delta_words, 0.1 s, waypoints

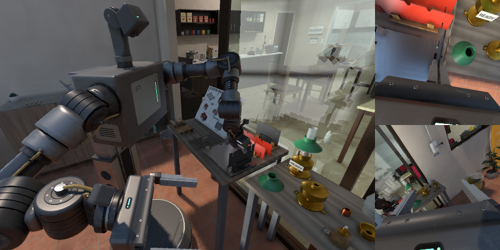R -4 275 199, 98 17 4, 0 21 -98, 110. L 265 525 724, 41 89 22, 47 1 -88, 3. Base. Camera 634, -2 45 89, 100 4 0

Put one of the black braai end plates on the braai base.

R near 1 L up 4 cw 1 open 37 B500500500
